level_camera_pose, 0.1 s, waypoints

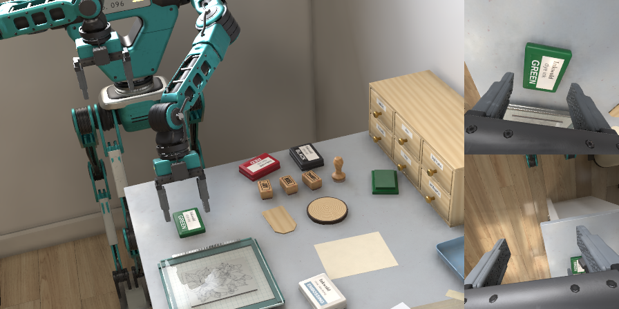R -360 721 1434, 0 100 0, 97 0 26, 94. L -191 918 1203, 10 93 -37, 97 0 26, 76. Camera 957, -5 54 84, 100 10 0
R410680608500600500597500526094 L452730551510593463597500526076

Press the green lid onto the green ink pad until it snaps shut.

L452730551510593464597500526076
